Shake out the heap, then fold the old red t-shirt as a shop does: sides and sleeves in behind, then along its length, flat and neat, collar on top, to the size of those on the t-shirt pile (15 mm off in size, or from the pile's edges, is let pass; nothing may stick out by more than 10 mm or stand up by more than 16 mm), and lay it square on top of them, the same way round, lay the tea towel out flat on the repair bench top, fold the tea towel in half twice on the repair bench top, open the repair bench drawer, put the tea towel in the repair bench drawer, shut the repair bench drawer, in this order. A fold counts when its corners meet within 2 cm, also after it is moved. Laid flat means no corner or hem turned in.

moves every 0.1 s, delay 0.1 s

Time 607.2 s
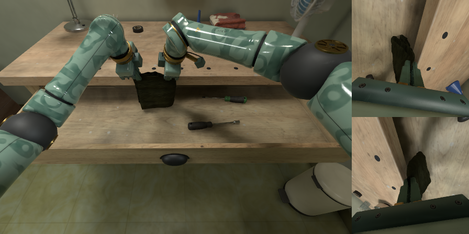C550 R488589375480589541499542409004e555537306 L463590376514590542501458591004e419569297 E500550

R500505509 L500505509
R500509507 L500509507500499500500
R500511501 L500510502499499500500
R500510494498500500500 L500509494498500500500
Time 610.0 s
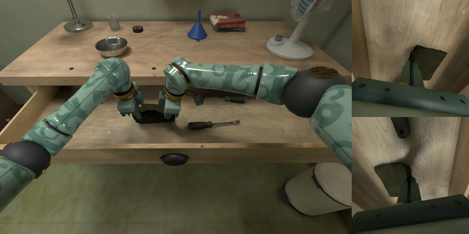C550 R488615347479597512500512401004e561548305 L463617348514598512500488599004e412583287 E500550

R500514487496500500500 L500514488496500500500
R501515488496500500500 L500514488496500500500
R500515488495500500500 L500515488495501500500
R500515489495500500500 L500515489494501500500e503507495
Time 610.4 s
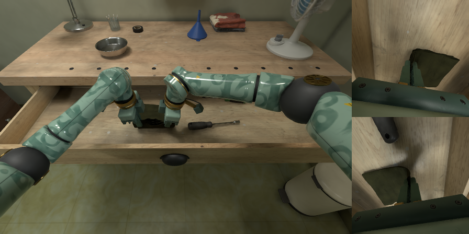C550 R488622342479598506500506400004e562552304 L463623343514599506500494600004e412585284 E500550

R500515490494500500500 L500515490494500500500
R500512492495500500500 L500512492495499500500
R500508494496500500500 L500508494497500500500
R500504496 L500504496498500500500
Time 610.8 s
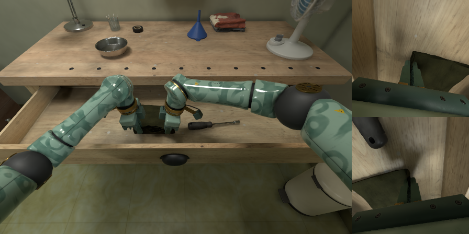C550 R488628338479598498500498400004e561556304 L463629339514599498500502600004e413588283 E500550

hold
hold
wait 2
R500500497498500500500 L500500497498500500500
R500500493495500500500 L500500494496500500500
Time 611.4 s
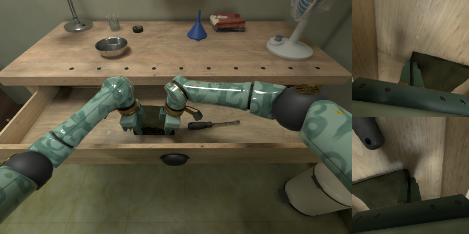C550 R488628338479598497500497400004e560557303 L463630338514599496500504600004e413588282 E500550

R500500492494500500500 L499500492495500500500
R500500492495500500500 L499500492494500500500
R500500492495500500500 L500500492494500500500
R500500492495500500500 L500500493495500500500
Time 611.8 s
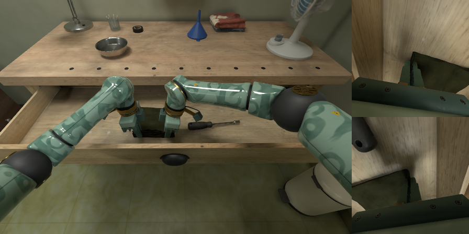C550 R488629335479597489500489401004e559557303 L463630335514598488500512599004e413587283 E500550

R500500495496500500500 L500500495497500500500
hold
hold
hold
